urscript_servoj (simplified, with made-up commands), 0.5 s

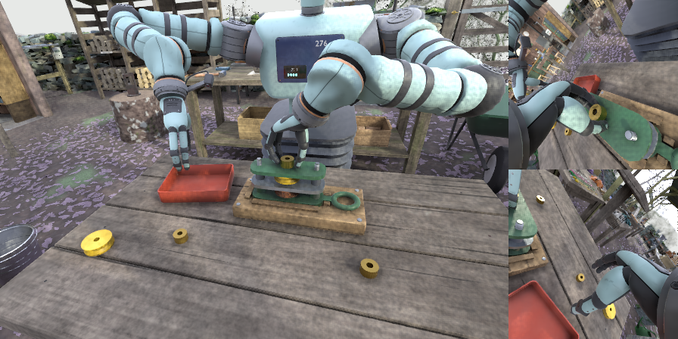R joints 97 80 -88 119 85 -56 63, 520 -201 144, 0 0 -100, 92 39 0, 72, tips 12 -3 104, 18 81 105, 3 82 105. L joints 76 35 -50 88 131 -97 -21, 469 1 122, 0 0 -100, 41 91 0, 30, tips 13 -18 104, 18 -61 105, 3 -61 106. Torso joints 211. Base. Camera 932 79 377, -82 -27 -50, -28 96 -7
right: servoj([1.6857, 1.3929, -1.5322, 2.0724, 1.4769, -0.9728, 1.1055])
right: rq_move(27)
right: set_thumb([0.012, -0.003, 0.104])
right: set_index([0.018, 0.081, 0.105])
right: set_middle([0.003, 0.082, 0.105])
left: servoj([1.3291, 0.6066, -0.8739, 1.5400, 2.2865, -1.6959, -0.3717])
left: rq_move(160)
left: set_thumb([0.013, -0.018, 0.104])
left: set_index([0.018, -0.061, 0.105])
left: set_middle([0.003, -0.061, 0.106])
set_torso([0.211])
set_base([0.000, 0.000, 0.0000])

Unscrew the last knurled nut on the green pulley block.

right: servoj([1.6865, 1.3939, -1.5318, 2.0737, 1.4778, -0.9729, 1.1057])
right: rq_move(29)
right: set_thumb([0.013, -0.003, 0.104])
right: set_index([0.018, 0.082, 0.105])
right: set_middle([0.004, 0.082, 0.105])
left: servoj([1.4111, 0.5016, -0.9092, 1.3327, 2.5532, -2.0096, -0.6413])
left: rq_move(232)
left: set_thumb([0.014, -0.036, 0.100])
left: set_index([0.018, -0.050, 0.103])
left: set_middle([0.003, -0.055, 0.104])
set_base([0.000, 0.000, 0.0001])
